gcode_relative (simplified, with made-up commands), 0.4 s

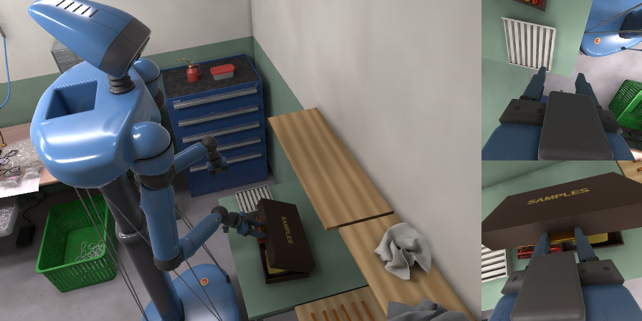R 410 -72 155, 75 -9 -66, -11 -99 0, 50. L 307 239 211, 13 -13 -98, -99 0 -13, 60. Base. Camera 201 -1064 1463, 12 75 -66, 97 -24 -9

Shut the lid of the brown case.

T1 G91 G1 X-16.9 Y2.3 Z-29.3 A-0.1 B-0.4 C0.0 S45.9
